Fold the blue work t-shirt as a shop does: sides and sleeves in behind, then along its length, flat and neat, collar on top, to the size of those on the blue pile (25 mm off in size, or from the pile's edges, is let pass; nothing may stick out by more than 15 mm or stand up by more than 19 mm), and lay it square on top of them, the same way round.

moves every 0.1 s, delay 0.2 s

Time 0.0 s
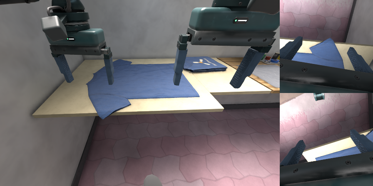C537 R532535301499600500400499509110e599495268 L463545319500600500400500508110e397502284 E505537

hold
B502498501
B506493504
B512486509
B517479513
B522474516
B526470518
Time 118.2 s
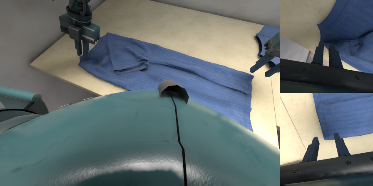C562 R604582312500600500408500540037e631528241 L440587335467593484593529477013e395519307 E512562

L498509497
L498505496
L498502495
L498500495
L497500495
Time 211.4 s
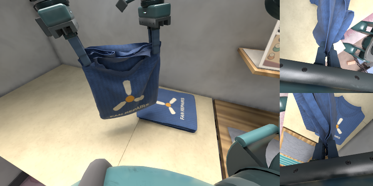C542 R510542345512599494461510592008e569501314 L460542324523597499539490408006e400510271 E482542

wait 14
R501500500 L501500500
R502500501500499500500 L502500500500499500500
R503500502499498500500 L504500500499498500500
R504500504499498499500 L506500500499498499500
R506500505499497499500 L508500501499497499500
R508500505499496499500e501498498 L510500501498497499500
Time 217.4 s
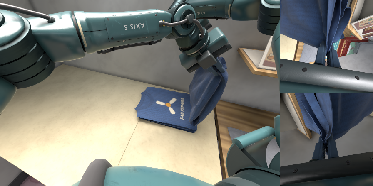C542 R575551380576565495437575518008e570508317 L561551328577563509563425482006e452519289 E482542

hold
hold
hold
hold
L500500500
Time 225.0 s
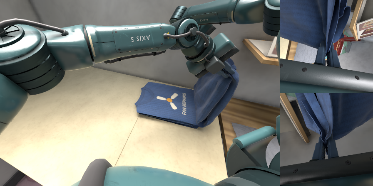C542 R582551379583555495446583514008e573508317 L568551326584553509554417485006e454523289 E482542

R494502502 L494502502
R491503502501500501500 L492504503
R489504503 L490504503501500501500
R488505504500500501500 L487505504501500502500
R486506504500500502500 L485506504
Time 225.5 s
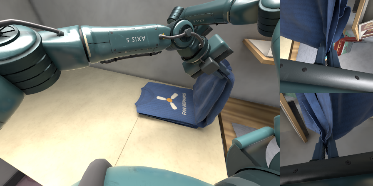C542 R579553380583556495445582515008e571509318 L565553327584554509555418485006e452523290 E482542

R484507505501500502500 L483508505500500502500
R482508505501499502500 L482508506501500503500
R481509506501499502500 L481509505501500503500
R481511506501500503500 L480511506500500503500
R481512506500501503500 L481512506500500503500
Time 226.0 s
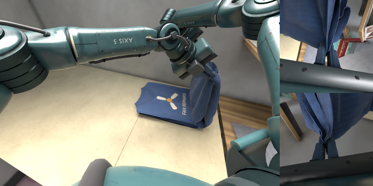C542 R571556382581559496442580516008e565511320 L556557330581558510558420484006e446523290 E482542

R482512505500500503500 L482512505501500503500
R482513505500500504500 L482512505501501503500
R481513505501500504500 L481513505500501503500
R482514506501500503500 L481514506500500504500
R482514506501500503500 L482514505500500504500
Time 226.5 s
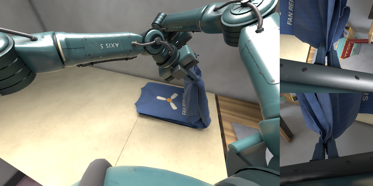C542 R561563385576564496437576517008e558516323 L546563333578562510563424482006e439525291 E482542

R483514505500500503500 L483514505501500503500
R483514505501500503500 L483514505501500503500
R483514505501500503500 L482514505501500504500
R483514505501500504500 L483514505
R484515505501500503500 L484515505501500503500
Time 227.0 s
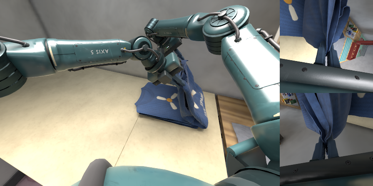C542 R551571388573569497433572518008e550522325 L537571335574567511567428482006e433527291 E482542

R484514505501500503500 L484515505501500503500
R486513504501500503500 L486513504501500503500
R488512503 L488512504500500503500
R490511503500499502500 L490510503
R491509503500499502500 L491509502500500502500
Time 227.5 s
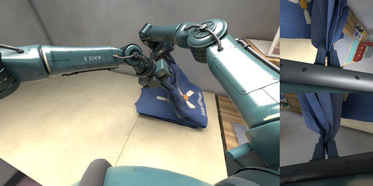C542 R543578390569573497429568520008e543528327 L528578338570570511571432480006e428529290 E482542

R493507502501500502500 L493507502
R495505501 L495505502501500501500
R497504501 L496503502
R498502501 L498502500
L499501500
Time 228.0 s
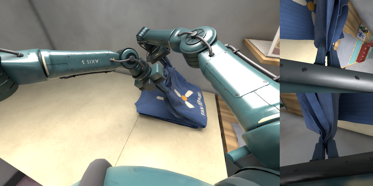C542 R539582391567574498427566520008e539532327 L524582339568572512573434480006e426531290 E482542

hold
R499500500
hold
hold
hold
hold
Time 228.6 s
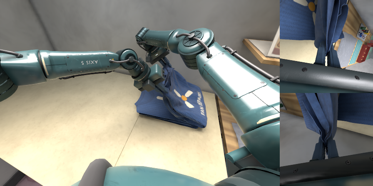C542 R538583391567574498427566520008e538533327 L524583339568572512573434480006e426531290 E482542

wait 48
R500500500500500501500 L499500500500499501500
R499500501500500502500 L499500500500499502500
R498500501501499503500 L498500500501500503500
R496501501501499504500 L496501501502500504500
R495501501502500505500 L495501501502500505500
R494502502502500506500 L494502502502499506500
R493503502502499507500 L492502502502499507500
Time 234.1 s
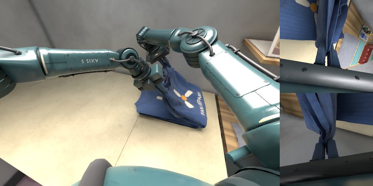C542 R537583391564577499425563520008e539532327 L523583339565575513575438479006e427529290 E482542

R491504503502499507500 L491503502502500507500
R491504503502500507500 L491504502502500507500
R490505503502500507500 L491505503502500506500
R490506503502500506500 L490506503502500506500
R490508503502500506500 L489507503502500506500
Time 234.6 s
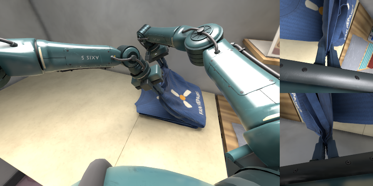C542 R533584393555584502418553522008e542530327 L519584340556581516582447478006e428524289 E482542

R489511503502500506500 L489510503502500505500
R489514503502500505500 L489514503501500505500
R488516504501500504500 L488516504501500505500
R489516503501500504500 L489516504501500504500
R491515503501499503500 L491514503501499503500
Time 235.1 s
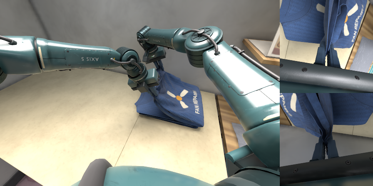C542 R528589394546589505413543524008e541532327 L513589342548586519587456476006e429523289 E482542

R493511502501499502500 L492512502
R494508502 L495508501501500501500
R497505501500500501500 L497505501
L499502500500500501500
hold
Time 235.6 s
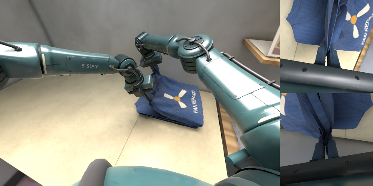C542 R523596395542591507411539524008e538537327 L509596343544587520589461476006e428525289 E482542

hold
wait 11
R499500500
hold
hold
hold
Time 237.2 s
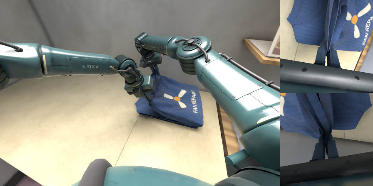C542 R523597395541591506411539524008e537538327 L509597343543588520589461476006e428525289 E482542

hold
R499501501 L499501501
R498503501 L498502501
R496505501501500501500 L496505501
R496507501 L495507501500500499500
R495510502501500502500 L494510502
R493512503502500502500 L493512502500500499500
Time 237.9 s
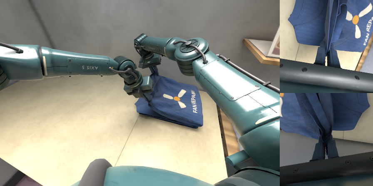C542 R522598396541591507411538524008e536539327 L508598344544588520589461476006e428525289 E482542

R493513502502500502500 L493513502
R493513502502500502500 L494513502
R494513502502500503500 L495513502
R495514502501499504500 L495514501500500499500
R497515501501499504500 L496514501
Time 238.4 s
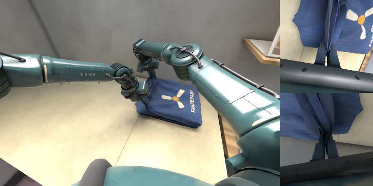C542 R519605397538592509410535526008e534542326 L505605345545587520588460476006e425530290 E482542

R497514501501500504500 L497514501
R497512501501500503500 L498512501
R498510501501500503500 L498510501
R499507500 L498507501
R500504500 L499504500
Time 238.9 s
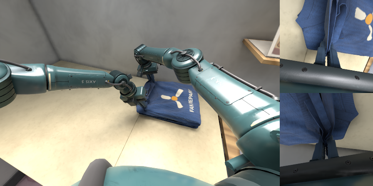C542 R517612397532594511408529526008e535545327 L503612345546587520588459476006e424535290 E482542

hold
R500501501
hold
hold
hold
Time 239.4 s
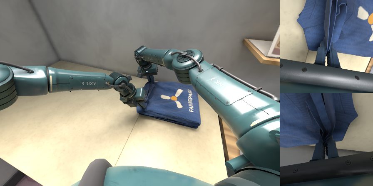C542 R517613397531594511407528526008e536546327 L502613345546587520588459476006e424536290 E482542

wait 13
R499500500500500501510 L499500501500500501505
R498500501500500502508 L498500501500500502510
R497500501 L498500501
R497500501500500501513 L498500500501501502505
R497500501500500502500 L497500500
R497500501501500503514 L497500500500500502500
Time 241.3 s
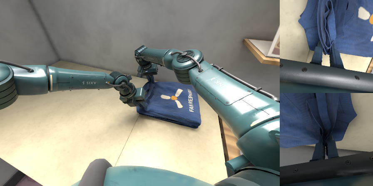C542 R516613398530595511407527526008e536546327 L502613345544587520589460476016e424536290 E482542

R498499501501500503500 L498501501500499502500
R499499500501500502500 L499500501501500502500
R499500500 L499500500501500502500
R498500500500500501500 L499500500
R497500501500500502500 L497500501500500501500
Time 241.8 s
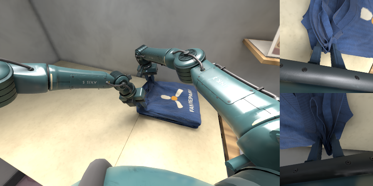C542 R515613398527596512406523526022e537545327 L501613346542589521590464475021e425534290 E482542

R495500501501500503500 L495500502
R494501501501500504500 L494500503500500501500
R492500502501500504500 L493500503501500502500
R491500502501500505500 L492500503501500502500
R490500502502500505500 L491500503501500502500
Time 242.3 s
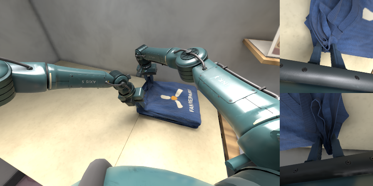C542 R513613398523596513405519526022e538545327 L499613346540589521591466475021e425534290 E482542

R491500502502500505500 L490501504500500502500
R490500502501499505500 L490501504500500503500
R490501502501500505500 L490501504
R489501502502500506500 L490501504501500502500
R489501502502500506500 L490501504501500502500
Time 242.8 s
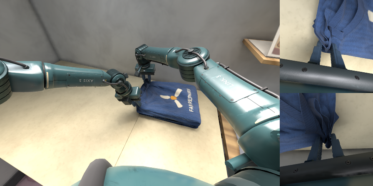C542 R508613399514598516404509526022e539545327 L494614348536591522592470475021e424533290 E482542

R490501503501500505500 L491501503501500503500
R490501502501500505500 L491501503
R490500502502500505500 L491501504501500502500
R491499502502500506500 L490500504501500502500
R490498502501500506500 L490499504501500503500
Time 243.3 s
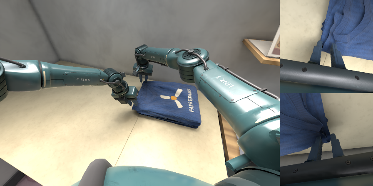C542 R503614400504598518404499527022e539545327 L489614350532592523593474474021e423532289 E482542

R491496502501500505500 L491497503
R491495502501500504500 L492495503500500502500
R494495502501500504500 L493495503500500502500
R495496501501500503500 L495495502
R497497501501500502500 L497497501
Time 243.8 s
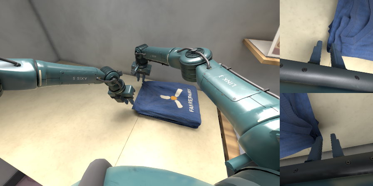C542 R498612401495598521404490527022e541545328 L484613352529593524594478474021e421531289 E482542

R497497500 L498497500
R499493501 L499494499
R500488502 L500489498
R501484503 L500484497
R500483503 L499482498
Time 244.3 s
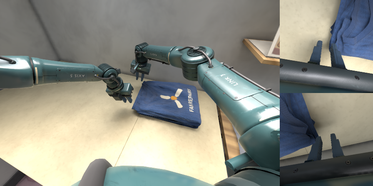C542 R496610402492597522405486526022e542544328 L482611352527593524594479474021e420530288 E482542

R501483502 L499484498500500501500
R501486501 L499486498
R501490501 L500490499
R500494501 L500494499
L500497500
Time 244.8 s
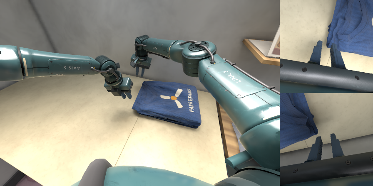C542 R496601403492597522404486526022e541540328 L482602351527593525594480474021e419524287 E482542

hold
R500500500 L500500500
hold
R501500500500500500485 L501500500500500500485
R503500500 L503500500
R505501499 L506501499500500501500
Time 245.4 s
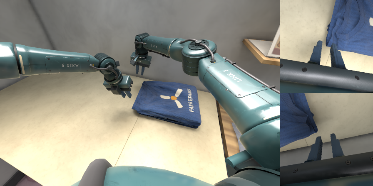C542 R496600403492597522404486526022e541539328 L482601351527593524594480474021e419524287 E482542

R509502497500500499500 L511501498500500502500
R514502495499500498500 L516501497500500503500
R519504494499500497500 L521503497500500504500
R521505494498500497500 L524505496500500504500
R521507494498500496500 L524506496500500505500
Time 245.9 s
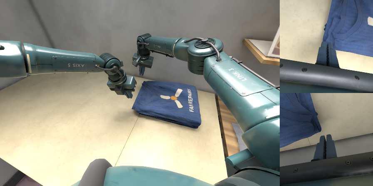C542 R500600402493597521404488526004e546538328 L486601350524594524595482474002e423523288 E482542

R520509494498500496500 L522508497500500505500
R517510494498500496500 L518509498500500505500
R513511496498500496500 L514510498500500505500
R508512497499500497500 L509510498501500505500
R506513498499500498500 L506512499501500504500
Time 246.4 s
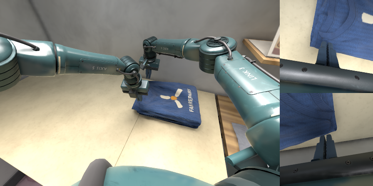C542 R511604399500598518404495526004e554538328 L498604349516596524596490474002e437523290 E482542

R505514499 L505514500500501503500e508513503
R503515500500500499500 L504515500500500503500e502519503
R502515500 L502514500e501517503
R501512500500500499500 L501512500500500502500e502511501
R500507500 L500508500e502507501
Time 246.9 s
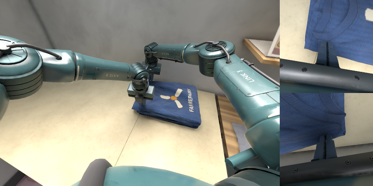C542 R514611398504598517404499527004e554541328 L502611348509597525596498474002e443529292 E482542

R499505499 L500506500
hold
R500501500
hold
hold
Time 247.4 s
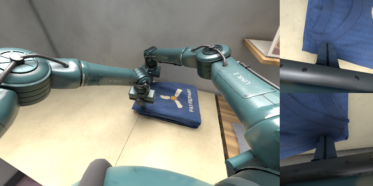C542 R514615398505598517404500527004e553543328 L502615348507597525596499474002e444533292 E482542

hold
hold
R500501500 L500501500
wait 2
R500501500 L500501500
hold
R500501500 L500501500
R500501500 L500501500
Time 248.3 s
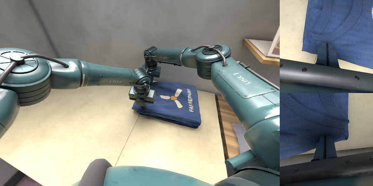C542 R514616398504598517404500527004e553543328 L502616348507597525596499474002e444533292 E482542

L500502500
hold
hold
R500501500 L500501500
hold
L500501500
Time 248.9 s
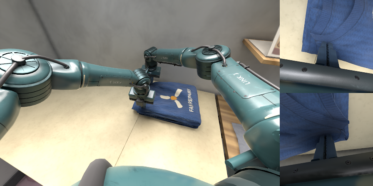C542 R514616398504598517404500527004e553543329 L502616348507597525596499474002e444533292 E482542

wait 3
L500501500
R500501500
L500501500
L500501500
hold
R499501501 L499501501
R498501501 L498501501
R497501501 L497500501
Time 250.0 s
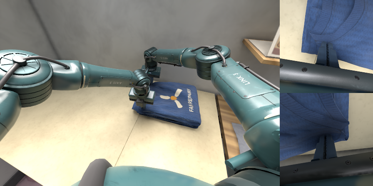C542 R514616398504598517404500527004e553544328 L502617348507597525596499474002e444534292 E482542

L496500501
R497501501 L496501501
R497501501 L496501501
R497501500 L496500501
R497501501 L497500501
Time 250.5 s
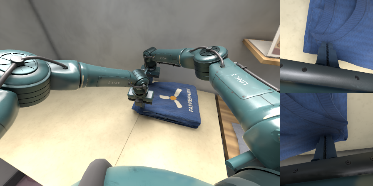C542 R513616399504598517404500527004e552544329 L500617349507597525596499474002e443534292 E482542

L498501501
L498502501
hold
hold
hold
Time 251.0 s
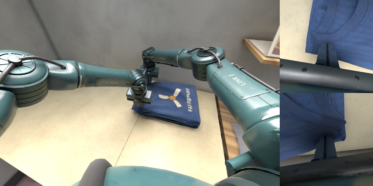C542 R512617399504598517404500527004e550545328 L499617349507597525596499474002e442534292 E482542

R499501500
hold
L500501500
hold
R500501500
L500501500
R500502501
R499502501 L499501501
R498501500 L498501501
R498500500 L497501501
R497501501 L497501501
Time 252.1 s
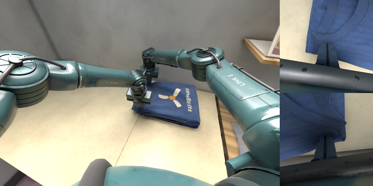C542 R512617399504598517404500527004e550545329 L499618349507597525596499474002e442534292 E482542

R497501502 L496501501
R497501501 L496501501
R497501501500500500497 L496501502
R497501501 L496501502
R497501502500500500506 L496501501
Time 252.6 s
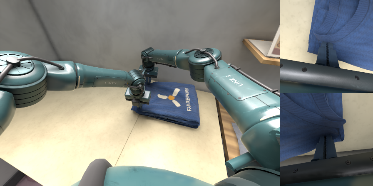C542 R511617399504598517404500527004e548546328 L497618349507597525596499474002e440534292 E482542

R497501501 L497501501
R497501501 L498501501
R498501501 L498501501
L498501500
R499501500 L498502500
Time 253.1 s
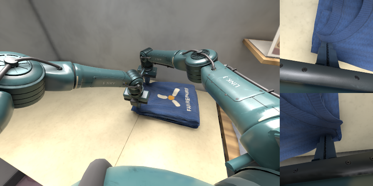C542 R509617400505598517404500527002e545546328 L495618350507597525596499474002e439534292 E482542

hold
hold
hold
R500499500 L500498501
R500496500 L500495501
R500492501 L500490501501500500500
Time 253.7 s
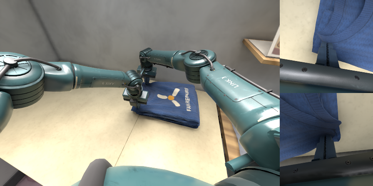C542 R509618400505598517404500527002e545547328 L495619350507597525596499474002e439535292 E482542

R499487500 L499486500
R499483500 L499482500
R500480500 L500480500
R500480500 L501479500500500501500
R500479500 L501478500
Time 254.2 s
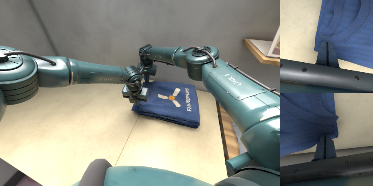C542 R508612400505598517404500527002e546544328 L494613350507596525596500474002e438531292 E482542

R501480500 L501478500
R502480500 L501479500
R502483499 L502481499
R502485499 L502484499
R502490499 L502489499
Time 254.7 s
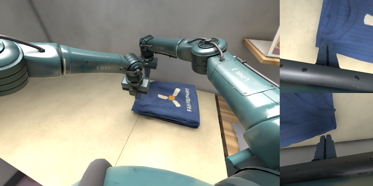C542 R509602400504598517404500527002e548538328 L495601350507596526596500474002e437525291 E482542

R501494500 L501494500
R500497500 L500497500
hold
L500500500
hold
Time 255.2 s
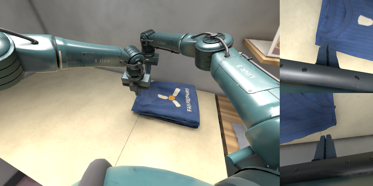C542 R509597399504598517404500527002e549535328 L496596350507596525596500474002e437522290 E482542

hold
R501501499500501500500 L499500500
R503500498500502500500 L498500500
R506499496500503500500 L497499500500501500500
R508499493499505500500 L496499499
R511498491499508501500 L494498499499502500500
R513498489499510501500 L492498499
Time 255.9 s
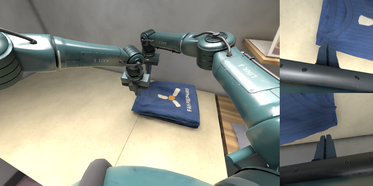C542 R511596398505598517404500529002e551535328 L495596350507596525596500473002e436522290 E482542

R517498486499511501500 L490498499499502500500
R519498483499513501500 L489497498499502501500
R521497481498515501500 L487497498499503501500
R523498479498517502500 L486496497499503500500
R524498477498518502500 L485496498498503500500
